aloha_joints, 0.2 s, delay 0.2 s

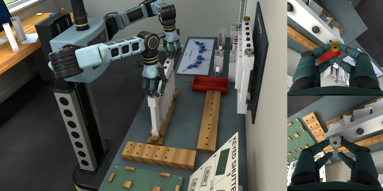R joints 129 49 -118 108 -70 84 164, 461 -209 253, 8 -3 -100, 37 93 0, 24, tips 19 -20 131, 19 21 131, -19 14 130, -19 -15 130. L joints 104 43 -88 106 -82 99 -163, 454 153 253, 6 6 -100, -68 73 0, 18, tips 19 17 130, 19 -17 131, -19 -6 126, -19 5 126. Torso joints 655. Base. Camera 733 -1051 834, -30 77 -56, 95 30 -10
[1.813, 0.745, -1.537, 1.859, -1.427, 1.732, -2.843, 0.16, 0.019, 0.017, 0.130, 0.019, -0.017, 0.131, -0.019, -0.006, 0.126, -0.019, 0.005, 0.126, 2.250, 0.856, -2.057, 1.887, -1.228, 1.468, 2.860, 0.22, 0.019, -0.020, 0.131, 0.019, 0.021, 0.131, -0.019, 0.014, 0.130, -0.019, -0.015, 0.130, 0.655, 0.000, 0.000, 0.000]

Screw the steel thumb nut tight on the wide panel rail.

[1.815, 0.748, -1.538, 1.859, -1.425, 1.734, -2.831, 0.04, 0.019, 0.018, 0.130, 0.019, -0.016, 0.131, -0.019, -0.007, 0.126, -0.019, 0.004, 0.126, 2.248, 0.856, -2.055, 1.885, -1.227, 1.469, 2.846, 0.20, 0.019, -0.021, 0.131, 0.019, 0.021, 0.131, -0.019, 0.013, 0.130, -0.019, -0.013, 0.130, 0.655, 0.000, 0.000, 0.000]
